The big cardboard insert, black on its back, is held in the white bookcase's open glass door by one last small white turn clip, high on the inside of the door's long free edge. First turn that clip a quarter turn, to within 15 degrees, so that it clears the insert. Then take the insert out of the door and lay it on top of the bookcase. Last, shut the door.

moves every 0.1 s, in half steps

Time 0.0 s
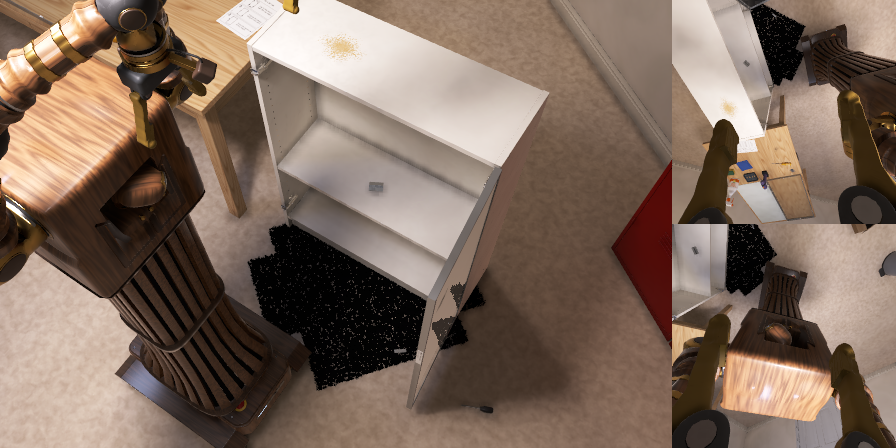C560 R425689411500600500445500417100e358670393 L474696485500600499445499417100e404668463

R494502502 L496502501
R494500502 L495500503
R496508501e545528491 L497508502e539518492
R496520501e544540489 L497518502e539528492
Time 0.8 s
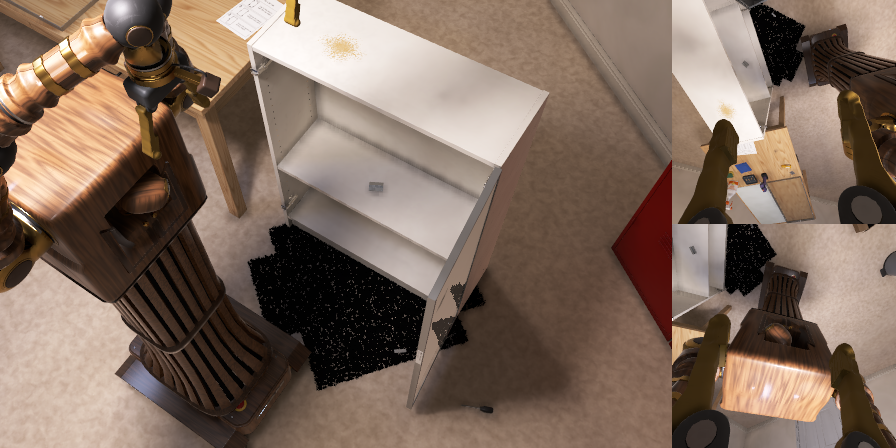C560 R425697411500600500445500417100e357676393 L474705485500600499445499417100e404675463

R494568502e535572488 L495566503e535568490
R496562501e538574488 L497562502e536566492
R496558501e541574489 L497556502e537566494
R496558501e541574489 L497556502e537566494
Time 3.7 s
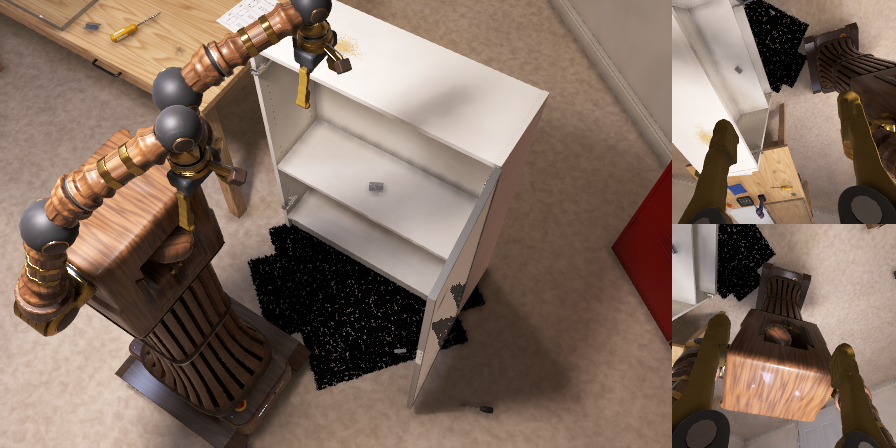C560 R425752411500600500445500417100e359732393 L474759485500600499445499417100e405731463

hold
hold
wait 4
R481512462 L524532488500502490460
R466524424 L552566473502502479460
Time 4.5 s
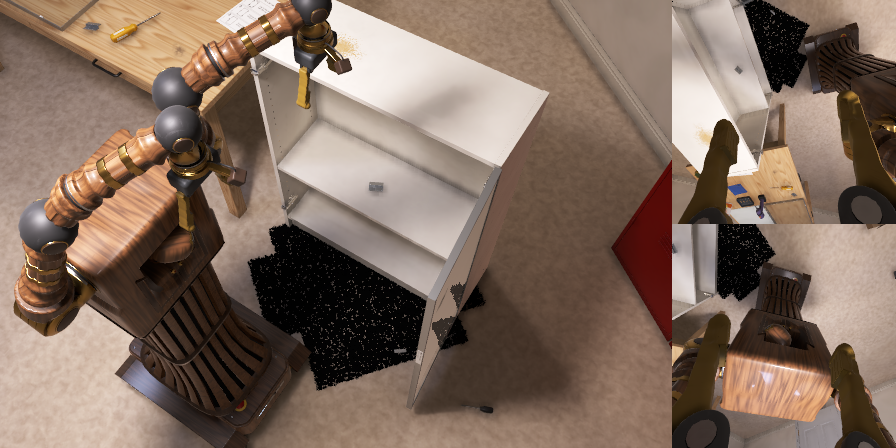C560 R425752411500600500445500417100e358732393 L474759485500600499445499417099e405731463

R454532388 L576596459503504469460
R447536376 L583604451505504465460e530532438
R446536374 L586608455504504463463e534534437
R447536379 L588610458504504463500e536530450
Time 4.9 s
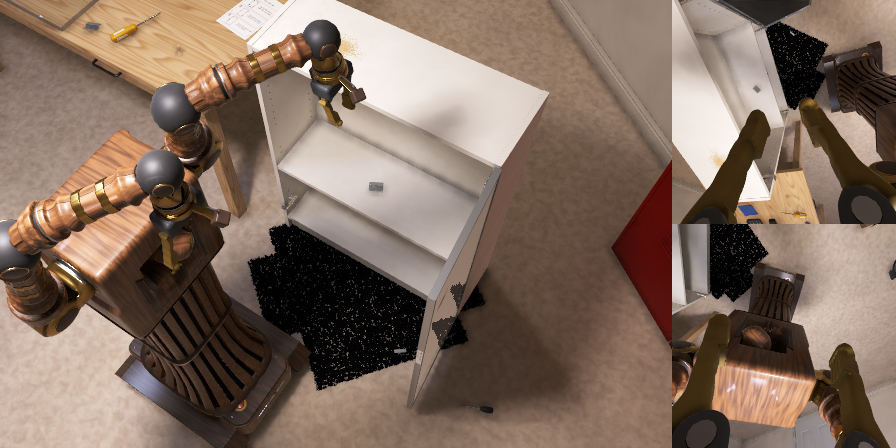C560 R418757392500600500445500417100e345729379 L488776478517599501443510418023e405734455

R448536377 L587610456504504463500e538524464
R447536376 L587608454504504463500e543522470
R446536374 L587608454504504463500e548518481
R447536376 L587608454502504462500
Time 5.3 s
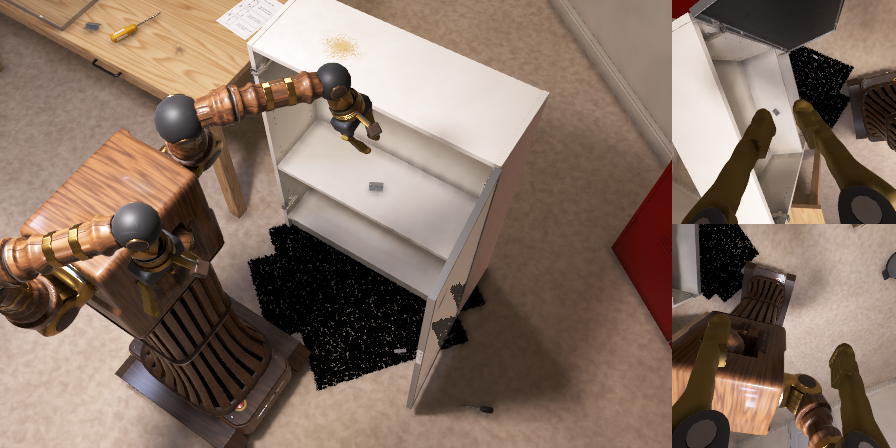C560 R411763372500600500445500417100e335730366 L502793471535594503445523420020e406736451

R447536376 L587608454502506462500
R450534384e485532420 L587606454501506463500
R462526414 L586606455502506464500
R477514453 L586606455502504464500
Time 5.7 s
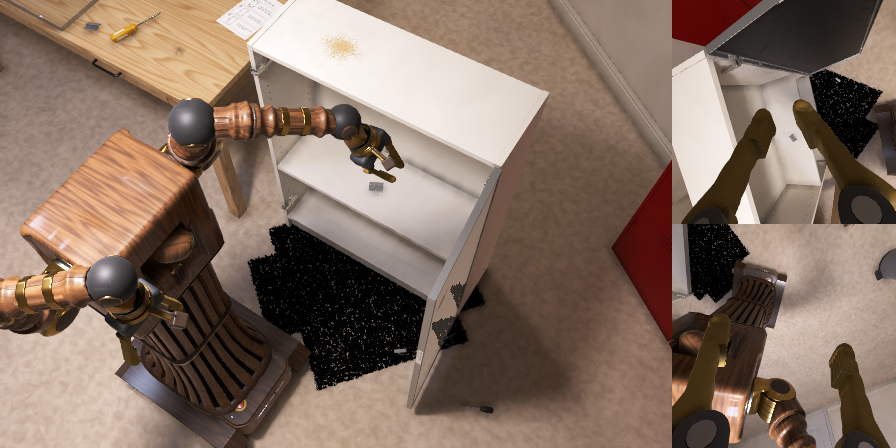C560 R404768355500600500445500417100e326733355 L515808464550587502447533422020e413738450

L578604455501504463500
L570598453496502463500
L544582447486502463500
L518564439478500464500
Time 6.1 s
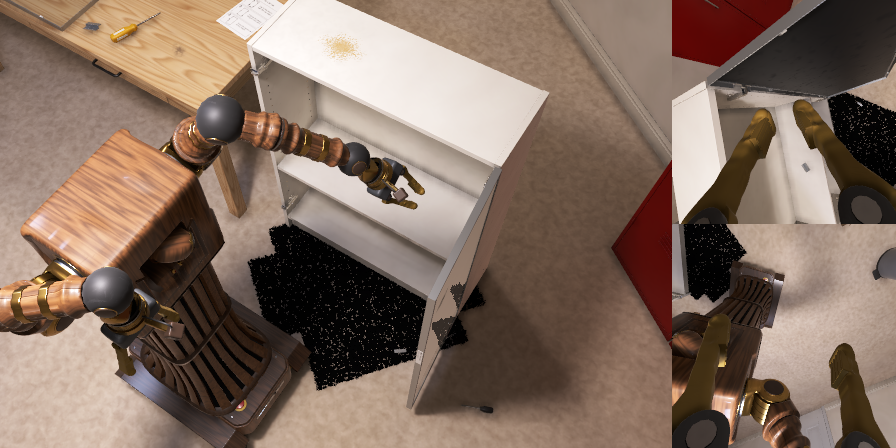C560 R402769351500600500445500417100e325734353 L528826456567574501453543423020e426740456

L493544431470500465500
L479530424463502465500
L473522419460502464500
L470518416458502464500
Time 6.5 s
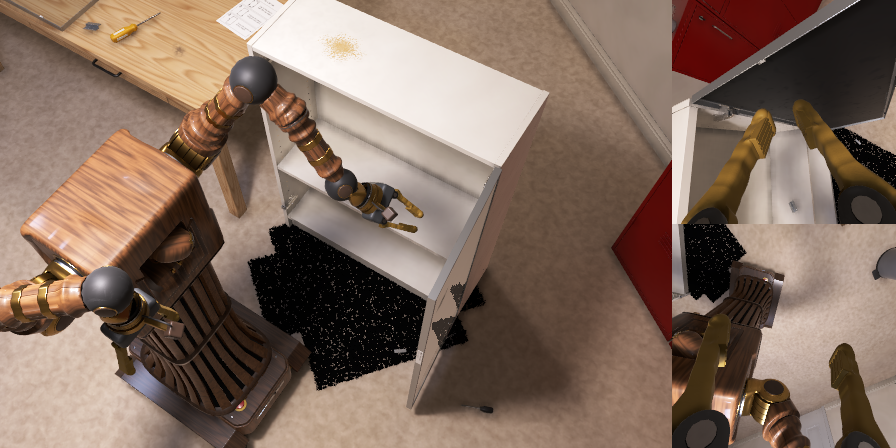C560 R402769351500600500445500417100e325734354 L527833444579560489461537416020e440741480

L471518417458502464500
L470518419458502464500
L468520420459504465500
L468520420459504465500e579598449
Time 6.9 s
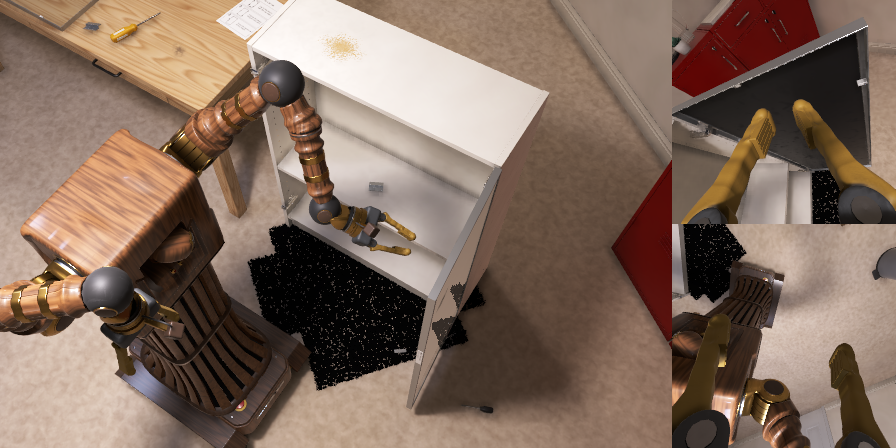C560 R402769351500600500445500417100e325734354 L523836432588543479466527410020e452751484

L469522421459504465500
L469524421459502465500
L470524423460502467500
L472528425463502468500
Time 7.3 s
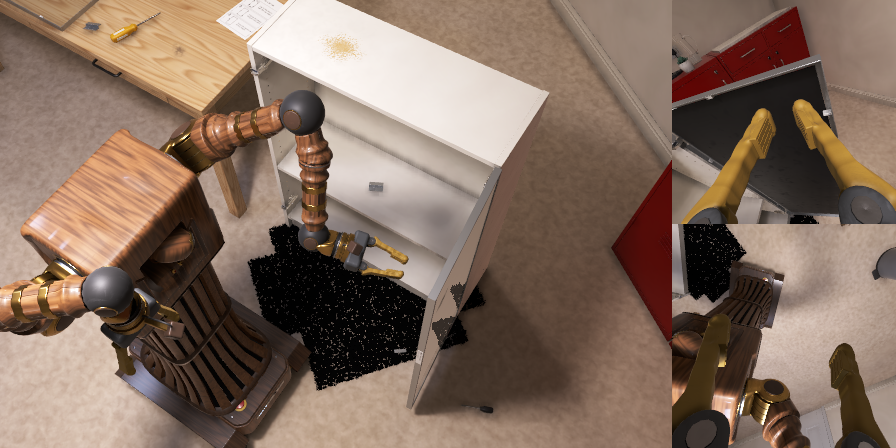C560 R402769351500600500445500417100e325734354 L519841418594517470468511406020e461765474

L484540435469502473500
L498554445476502480500
R497500502 L517568459
L529574468
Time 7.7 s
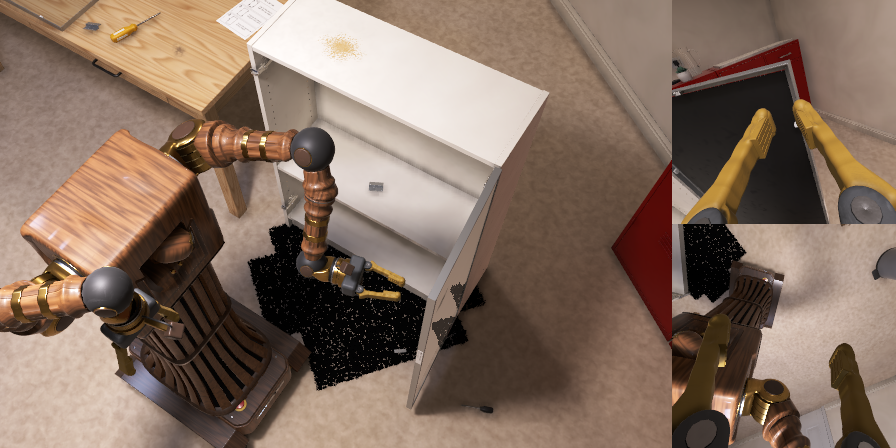C560 R402769351500600500445500417100e325734354 L518847409595502469469501405020e466780463

L523558481498500497500
L513534491
hold
L500502503
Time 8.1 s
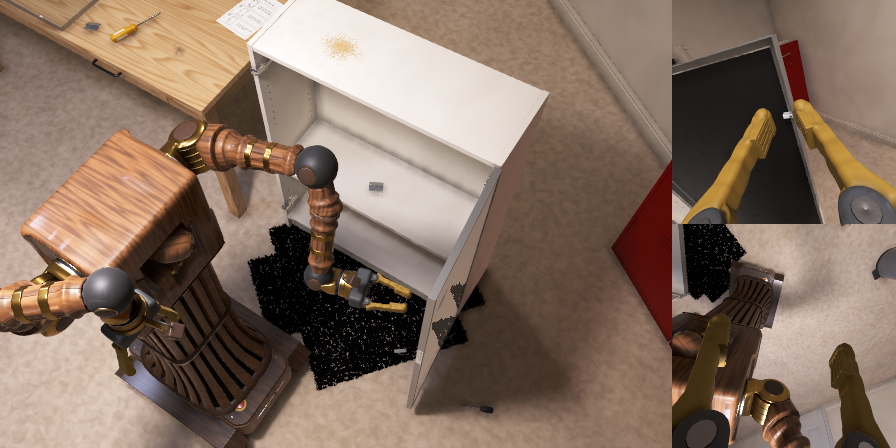C560 R402769351500600500445500417100e325734354 L521856405595500469469500405020e467788459

hold
hold
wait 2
R493498505 L495496503
R493496505
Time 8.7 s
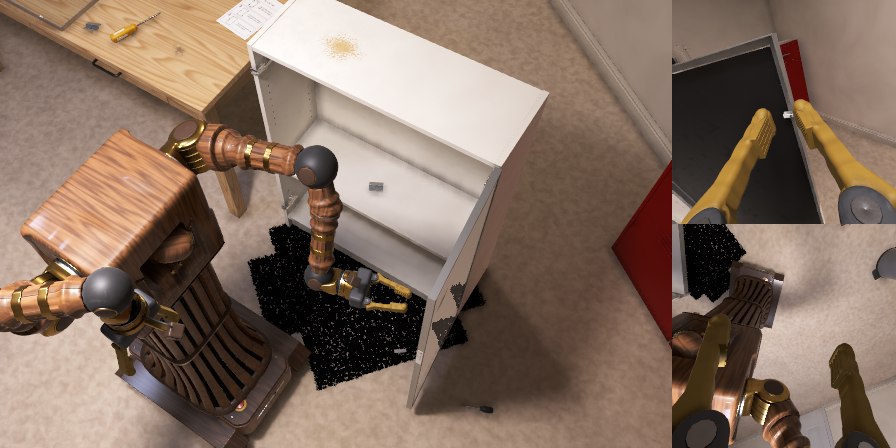C560 R402769351500600500445500417100e325734354 L522856406595500468468500405020e467788459

L495496503
hold
hold
hold
L506498498
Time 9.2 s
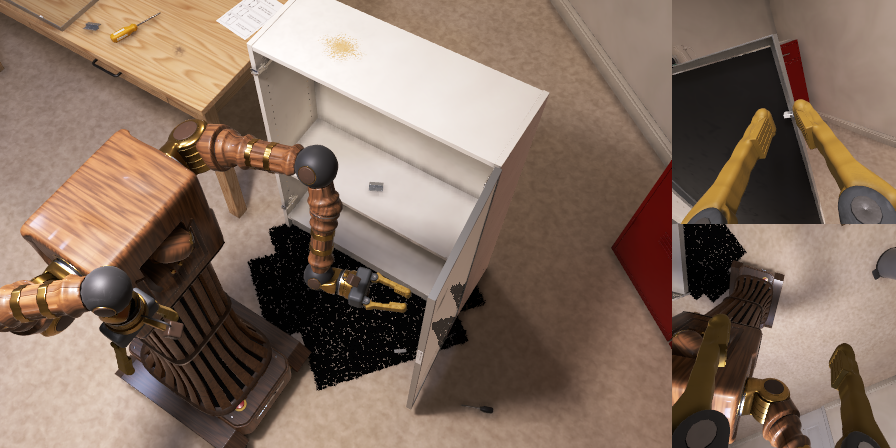C560 R402769351500600500445500417100e325734354 L521856406595500468468500405020e467787459

L514500495
L523502491
R497500502 L525502490
L526500489
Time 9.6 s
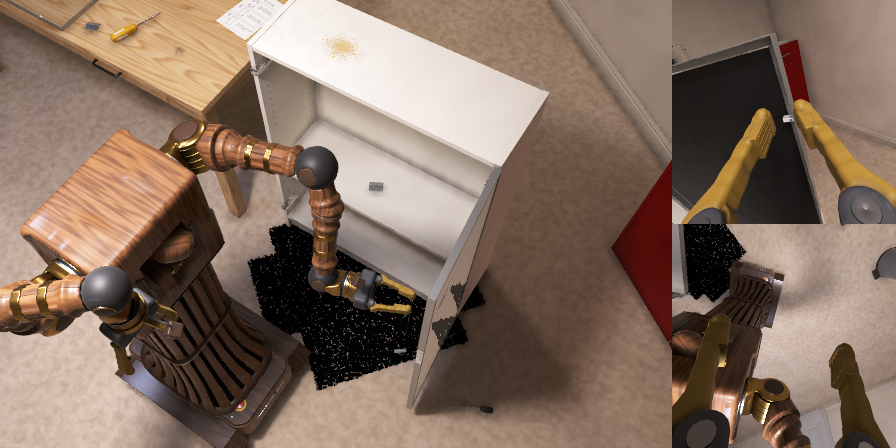C560 R402769351500600500445500417100e325734354 L525856404595500469469500405020e467788459

L525502490498502501500
L525502490
L525502490
L525500490
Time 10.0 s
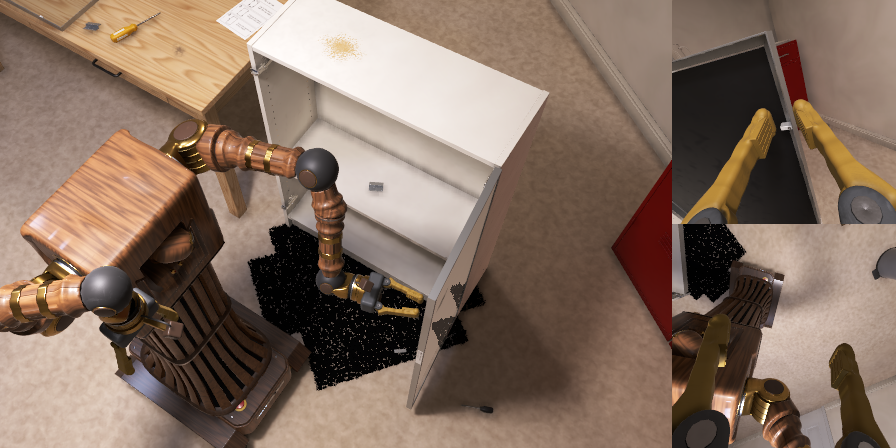C560 R402769351500600500445500417100e325734354 L529857402595500468468499405020e467790458

L522500490
L519498489
L516500491
L513498494
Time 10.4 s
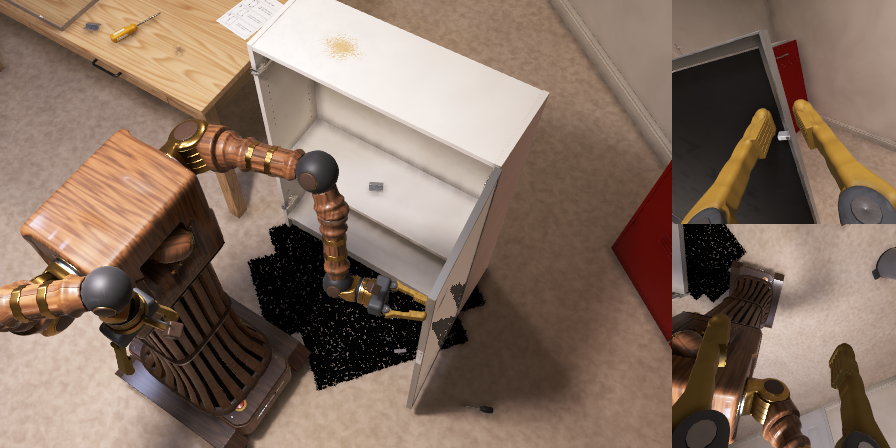C560 R402769351500600500445500417100e325734354 L533857400595500468468499405020e467791458

L509500496
L506502498
L502508499
L500514500
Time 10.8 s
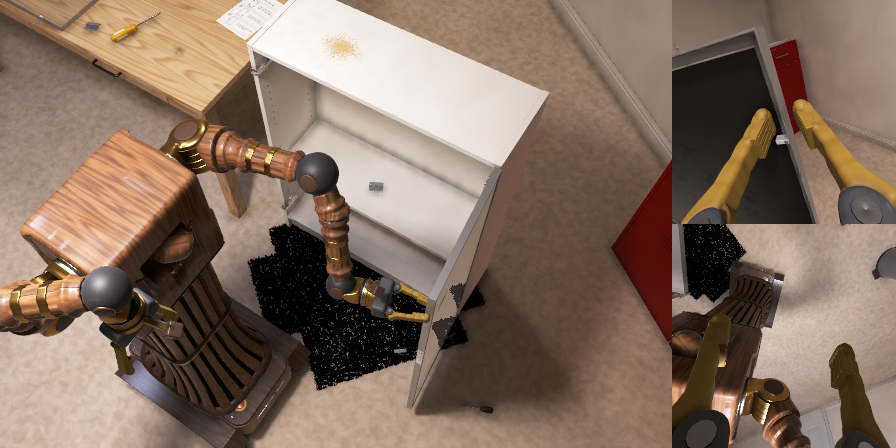C560 R402769351500600500445500417100e325734354 L535857400595500468468499405020e467792457

L497518500
L496522501
L496524501
L494522499
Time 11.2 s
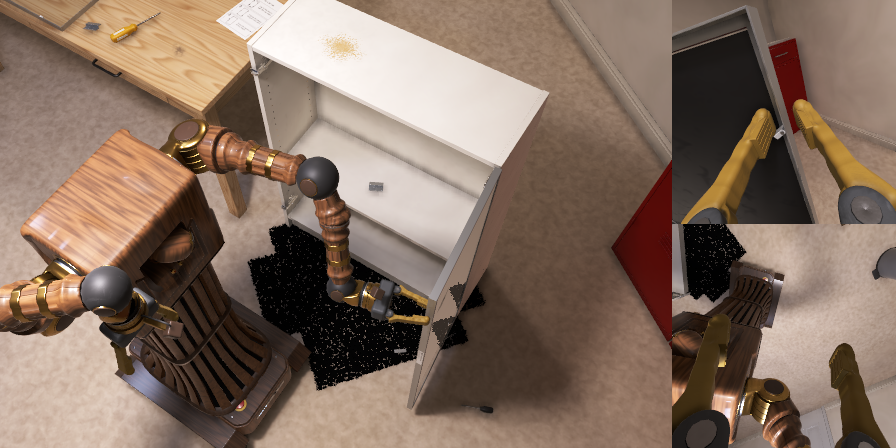C560 R402769351500600500445500417100e325734354 L535861399595500468468499405021e467795456

L494518499
L494514499
L493508497
L494504499
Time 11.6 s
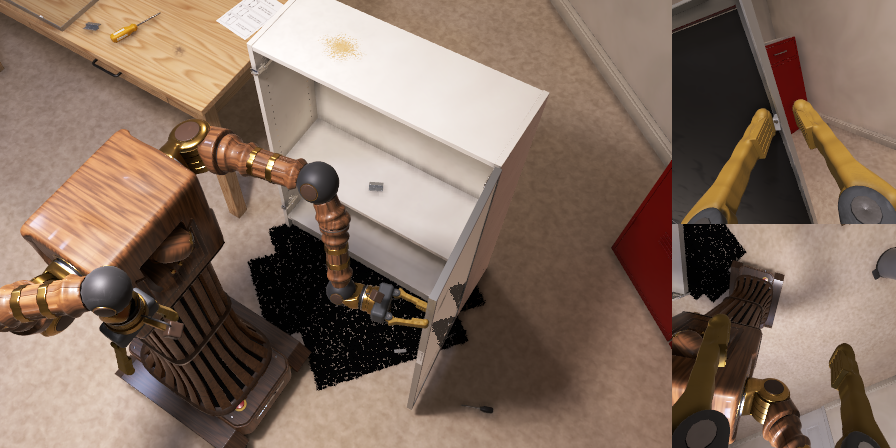C560 R402769351500600500445500417100e325734354 L534864399595500468468499405021e467797455

hold
L492500503
L491498504
L489498508
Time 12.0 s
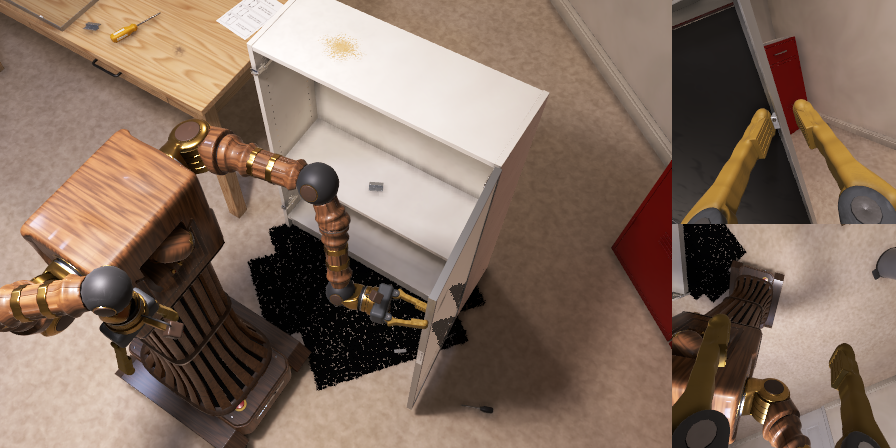C560 R402769351500600500445500417100e325734354 L534864399595500468468499405021e467798455

L487496509
L484496509
L482496505
L486498500
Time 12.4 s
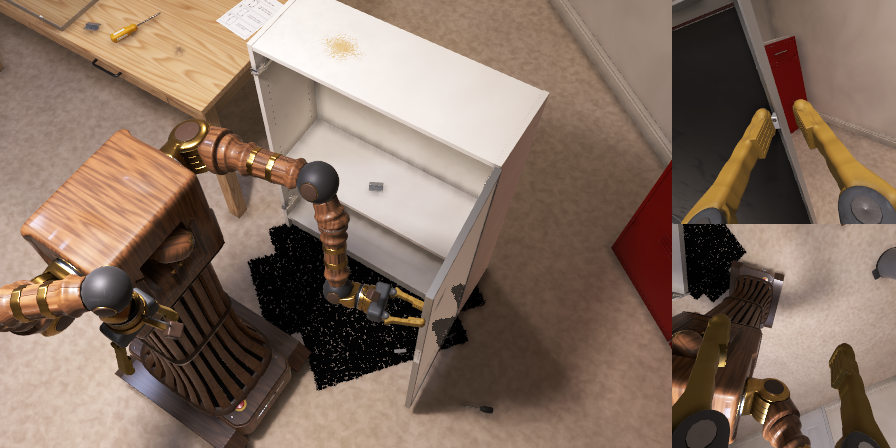C560 R402769351500600500445500417100e325734354 L532864400595500468468499405021e467797455

L492498496500498500500
L500498490500496500500
L505498489
L504498492
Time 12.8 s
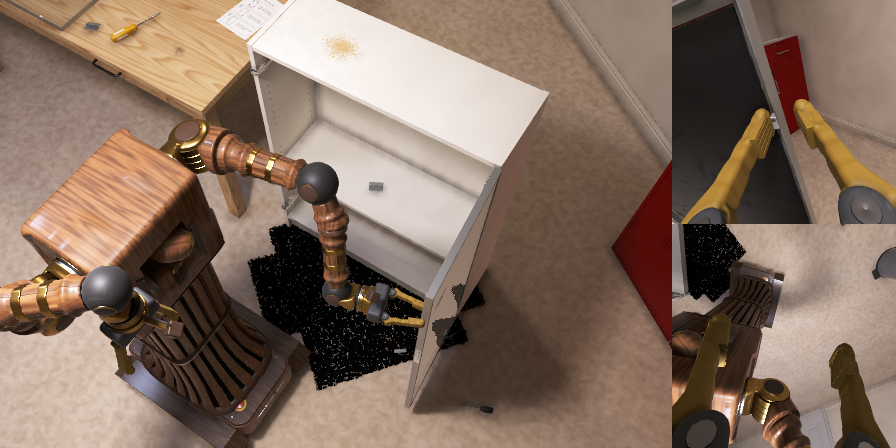C560 R402769351500600500445500417100e325734354 L532864399595500469469499405022e467797454

L500498497500498500500
L497498507
L495498513500498500500e504524502
L494498519502490499500
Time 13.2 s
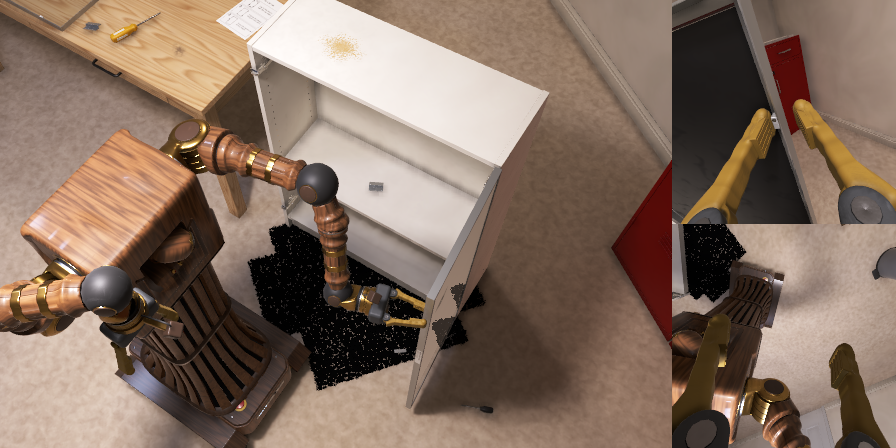C560 R402769351500600500445500417100e325734354 L533864399596500471471499404021e467797454

L496498522502478499500
L497498519500466500500
L497498517500456500500
L496498515500450500500
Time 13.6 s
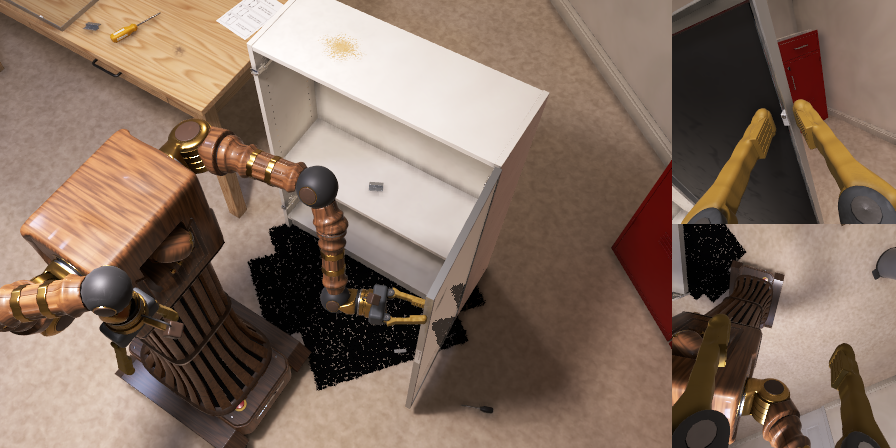C560 R402769351500600500445500417100e325734354 L533864402598500482482500402020e466799453

L497498517500450500500
L495498513500462500500
hold
hold
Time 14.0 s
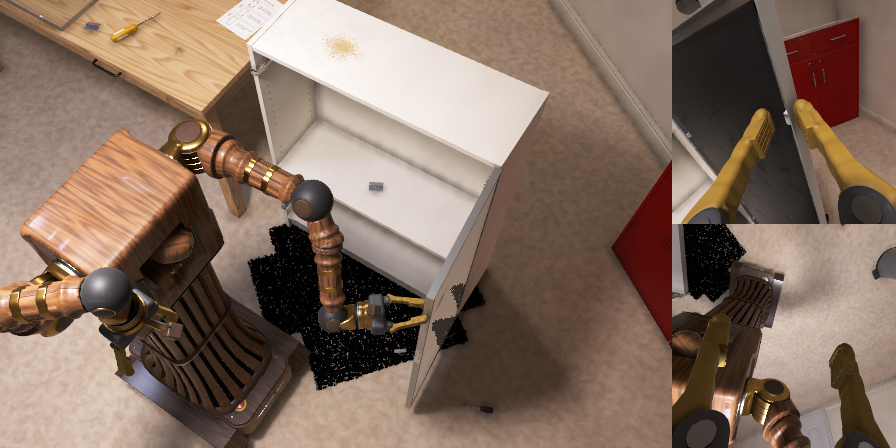C560 R402769351500600500445500417100e325734354 L532864403600500507507500400022e464804447

hold
hold
hold
hold
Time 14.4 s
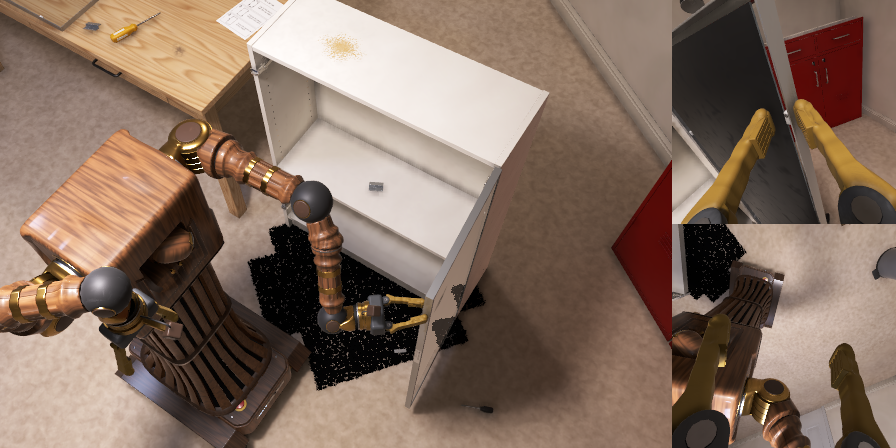C560 R402769351500600500445500417100e325734354 L532864403600500508508500400022e464804447

hold
hold
hold
L502498510500498500540
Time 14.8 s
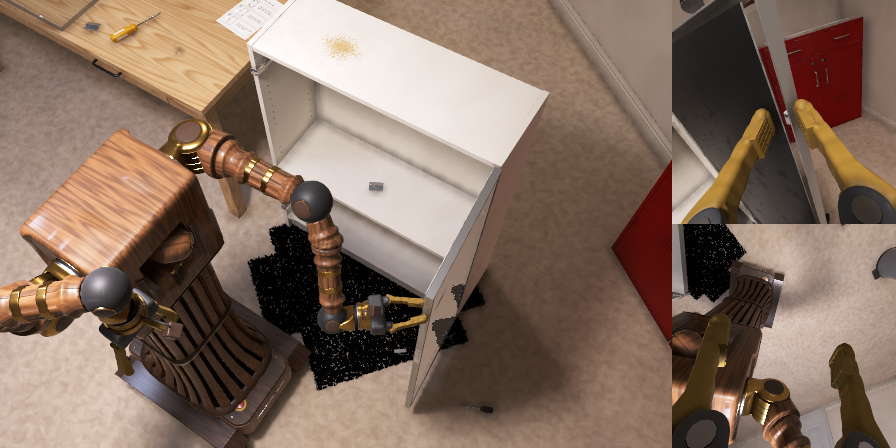C560 R402769351500600500445500417100e325734354 L532864403600500508508500400022e464804447

L502498510500498500540
L500498507500500500540
L497498502500500500537
hold
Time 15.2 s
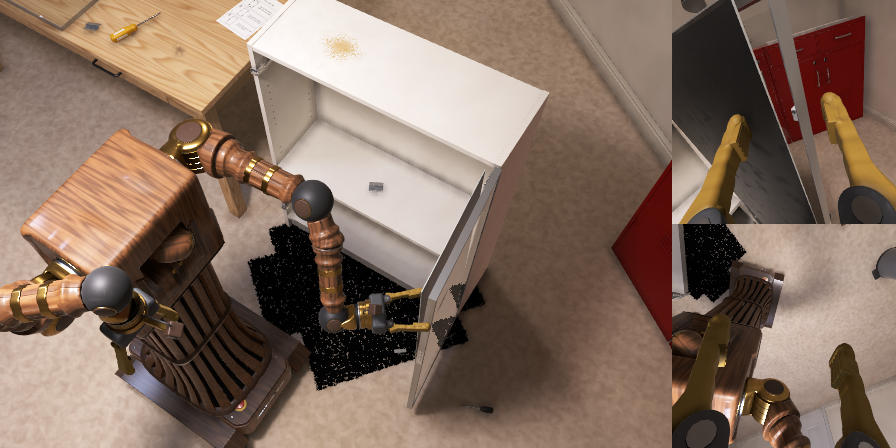C560 R402769351500600500445500417100e325734354 L533864404600500508508500400072e464804447

hold
L497498510500496500500
L497498519500486500500
L502498530500476500500
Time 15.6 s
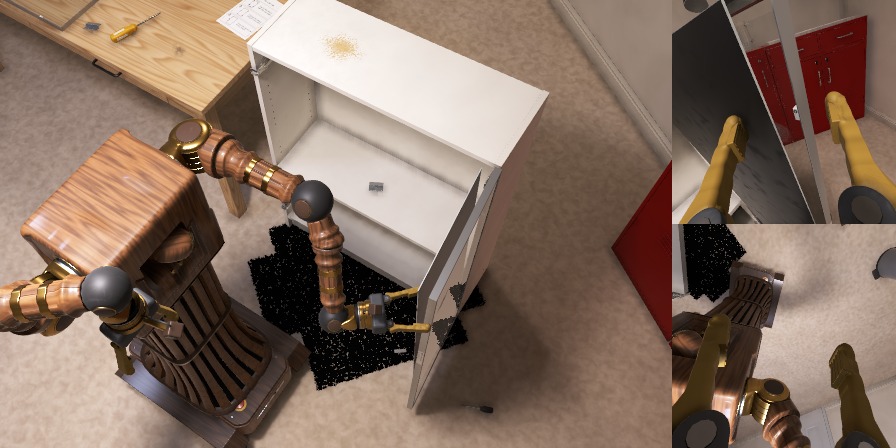C560 R402769351500600500445500417100e325734354 L533864405599500510510500401080e464804447

L511498536500468500500
L515498531500472500500
L509498520500480500500
hold
